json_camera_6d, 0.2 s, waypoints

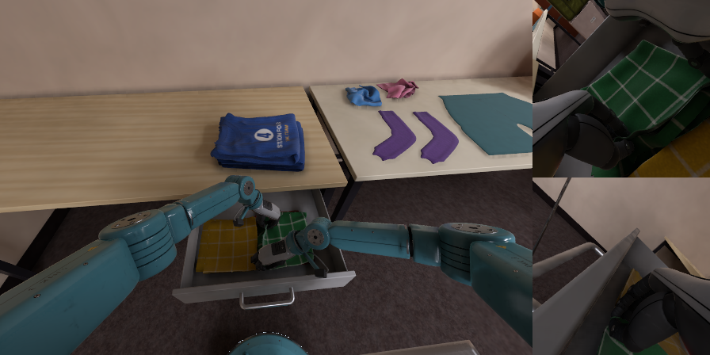R 2 276 628, -17 67 73, -98 -5 -18, 2, tips 17 42 120, 20 56 122, 4 62 123. L -4 171 721, -17 66 73, -98 -4 -19, 0, tips 16 -44 122, 20 -57 125, 4 -53 123. Base. Head -6 49. Camera 1330, 0 -66 -75
{"right": {"position": [0.002, 0.276, 0.628], "rotation": [0.088, 0.745, -0.661, -0.982, -0.046, -0.183], "gripper": 0.002, "thumb": [0.017, 0.042, 0.120], "index": [0.020, 0.056, 0.122], "middle": [0.004, 0.062, 0.123]}, "left": {"position": [-0.004, 0.171, 0.721], "rotation": [0.098, 0.749, -0.655, -0.981, -0.037, -0.190], "gripper": 0.000, "thumb": [0.016, -0.044, 0.122], "index": [0.020, -0.057, 0.125], "middle": [0.004, -0.053, 0.123]}, "base": [0.000, 0.000, 0.000], "head": [-0.100, 0.849]}

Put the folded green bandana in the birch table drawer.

{"right": {"position": [0.004, 0.276, 0.629], "rotation": [0.088, 0.745, -0.661, -0.982, -0.046, -0.183], "gripper": 0.000, "thumb": [0.017, 0.054, 0.116], "index": [0.020, 0.048, 0.119], "middle": [0.004, 0.058, 0.122]}, "left": {"position": [-0.004, 0.171, 0.721], "rotation": [0.098, 0.749, -0.655, -0.981, -0.037, -0.190], "gripper": 0.000, "thumb": [0.018, -0.063, 0.113], "index": [0.020, -0.040, 0.118], "middle": [0.004, -0.049, 0.121]}, "base": [0.000, 0.000, 0.000], "head": [-0.101, 0.849]}
